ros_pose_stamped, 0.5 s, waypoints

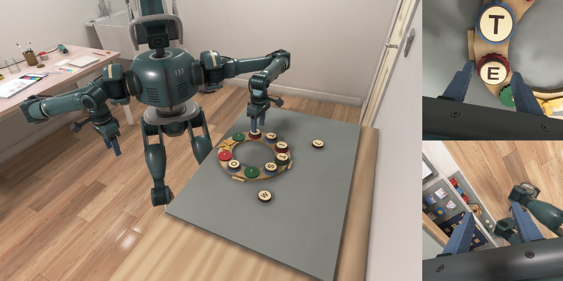R 373 -233 156, 0 0 -100, -84 -54 0, 54. L 297 350 78, 1 0 -100, 63 -78 0, 54. Base. Camera 1196 -4 760, -78 13 -62, 21 97 -7
right_pose: {position: {x: 0.3732, y: -0.2333, z: 0.1560}, orientation: {x: -0.878, y: 0.478, z: 0.002, w: 0.001}}
right_gripper: {position: 0.0539}
left_pose: {position: {x: 0.2972, y: 0.3504, z: 0.0777}, orientation: {x: 0.942, y: 0.335, z: 0.004, w: 0.000}}
left_gripper: {position: 0.0545}
base: {forward: 0.0000, left: 0.0000, turn_left: 0.000}

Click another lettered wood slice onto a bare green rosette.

right_pose: {position: {x: 0.3735, y: -0.2332, z: 0.1559}, orientation: {x: -0.878, y: 0.478, z: 0.002, w: 0.001}}
left_pose: {position: {x: 0.3590, y: 0.4700, z: 0.0798}, orientation: {x: 0.755, y: 0.655, z: -0.024, w: 0.022}}
left_gripper: {position: 0.0575}
base: {forward: 0.0000, left: -0.0001, turn_left: 0.000}
